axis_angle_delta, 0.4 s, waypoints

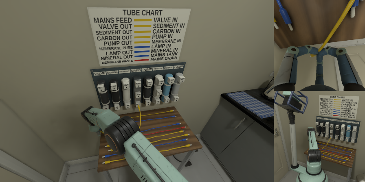R 557 428 820, 16 1 -99, -76 64 -11, 1, tips 0 -11 132, 3 4 133, -7 5 132. Base. Head -8 36. Camera 59 198 1547, 80 -11 -59, -14 -99 0

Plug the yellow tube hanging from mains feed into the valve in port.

position: -0.1 -4.5 7.8; rotation: 0.29 -0.37 -0.88 23.8; gripper: 1.7; thumb: 0.0 2.0 -1.6; index: -2.6 -1.7 -3.1; middle: 2.2 -1.4 -2.6
base: 0.0 0.0 0.0
head: 0.1 0.1
